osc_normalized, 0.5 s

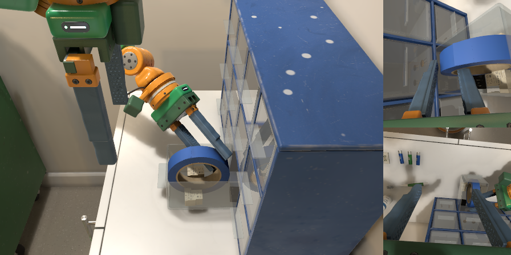R 362 -6 294, 0 0 -100, 0 100 0, 80. L 496 105 100, 63 -61 -48, -60 0 -80, 29. Camera 436 -254 526, 3 72 -70, 100 -3 2

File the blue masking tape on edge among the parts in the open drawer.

[0.000, 0.000, 0.000, 0.000, 0.000, 0.000, -1.00, -0.184, 0.178, 0.139, 0.000, 0.000, 0.000, 0.29]
